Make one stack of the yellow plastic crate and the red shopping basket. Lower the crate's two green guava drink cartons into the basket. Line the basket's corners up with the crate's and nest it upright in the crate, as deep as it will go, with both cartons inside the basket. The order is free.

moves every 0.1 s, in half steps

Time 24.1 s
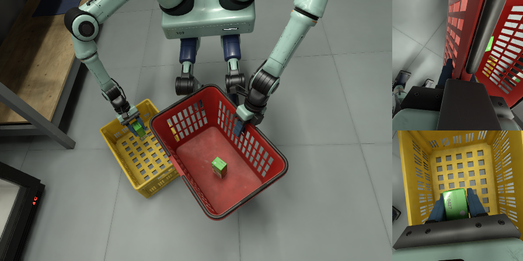C561 R402748392531587461422500437041e387627430 L514704357468592479422462451024e565593406

R538352484500492498500e505356491
R538352482500492500500
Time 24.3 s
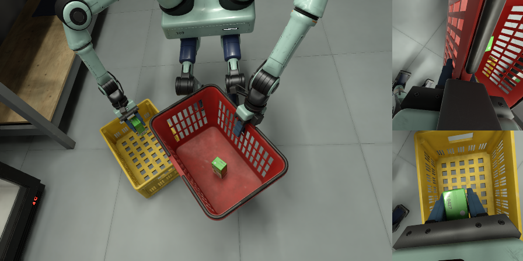C561 R405736390532587462423500436041e387615429 L514704357468592479422462450024e565593406

R538352482500492500500
R536354484500492500500
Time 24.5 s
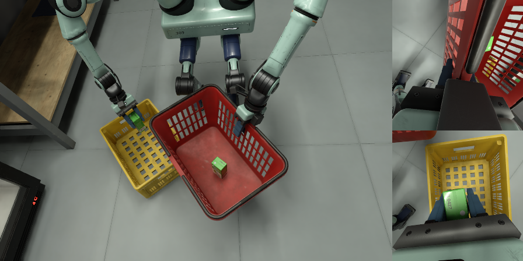C561 R408725389532587463425500434041e389604429 L514704357468592479422462451024e565593406

R536354484500492498500
R536354484500492498500
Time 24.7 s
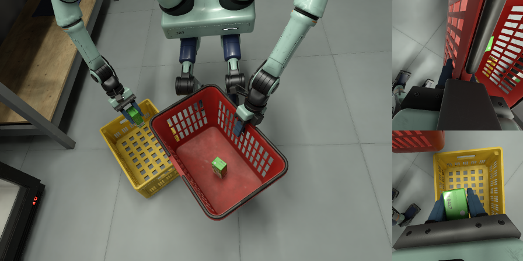C561 R411713387533587464426500432041e392592429 L514704357468592479422462451024e565593406

R536352484
R536352484500494500500
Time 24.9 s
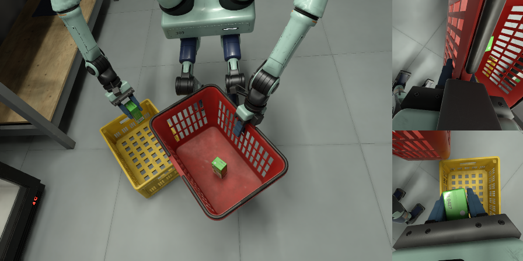C561 R413704386534587464427500431041e397582430 L514704357468593479422462451024e565593406

R536354484500492500500
R538354482500492500500
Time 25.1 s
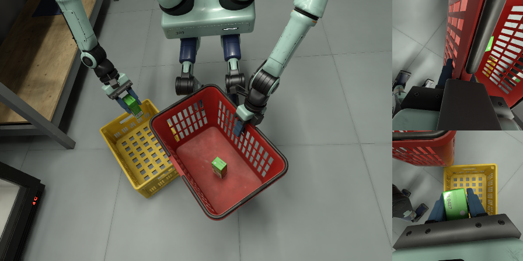C561 R417689385535587465429500430041e402571433 L514704357468593479422462451024e565593406

R543358481500492500500
R558366473500490500500
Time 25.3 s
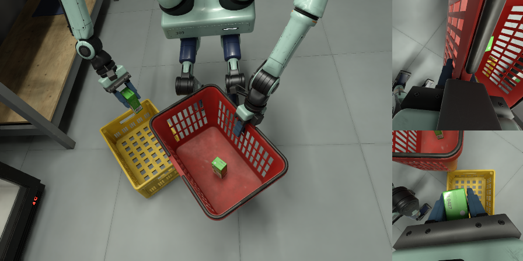C561 R419680383535587465430500428041e408563437 L514704357468593479422462451024e565593406

R577382465500488498500
R598408453500484498500
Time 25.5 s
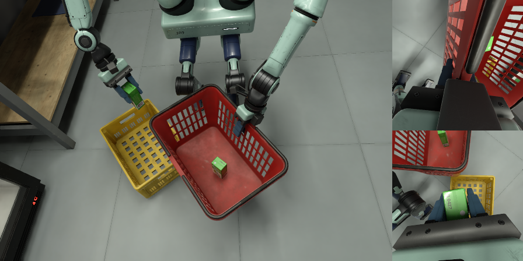C561 R426668380537587467433500425041e413556441 L514704357468592479422462451024e565593406

R613436445500482500500
R626464440500480500500
